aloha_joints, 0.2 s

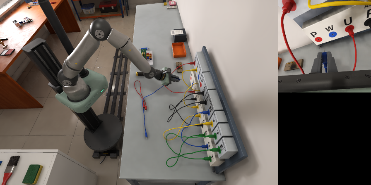R joints -41 42 -9 108 -24 -29 -135, 588 408 931, 61 58 -54, 47 -81 -35, 11. Torso joints 531. Base. Camera 809 -284 1710, -39 48 -79, 84 53 -10
[-0.709, 0.730, -0.150, 1.878, -0.418, -0.507, -2.355, 0.10, 0.531, 0.000, 0.000, 0.000]

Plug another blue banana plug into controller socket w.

[-0.643, 0.850, -0.119, 1.703, -0.498, -0.472, -2.305, 0.00, 0.532, 0.000, 0.000, 0.000]
